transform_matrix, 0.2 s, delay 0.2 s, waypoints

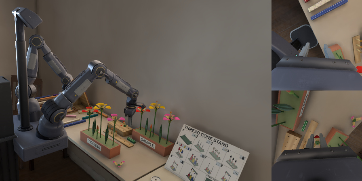R 555 -316 180, 0 -1 -100, -84 -54 0, 19. L 312 102 204, 2 2 -100, 87 -49 0, 50. Base. Camera -552 -1445 925, 68 67 -30, 72 -69 8
right matrix: 0.536 -0.844 0.002 0.555 -0.844 -0.536 -0.005 -0.316 0.005 0.002 -1.000 0.180; gripper: 0.019
left matrix: 0.491 0.871 0.018 0.312 0.871 -0.491 0.022 0.102 0.028 0.005 -1.000 0.204; gripper: 0.050
base: 0.000 0.000 0.000

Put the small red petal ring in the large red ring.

right matrix: 0.764 -0.645 0.008 0.553 -0.645 -0.764 0.001 -0.232 0.006 -0.006 -1.000 0.230; gripper: 0.015
left matrix: 0.502 0.865 -0.005 0.302 0.865 -0.502 0.004 0.120 0.001 -0.006 -1.000 0.184
base: 0.000 0.001 -0.001
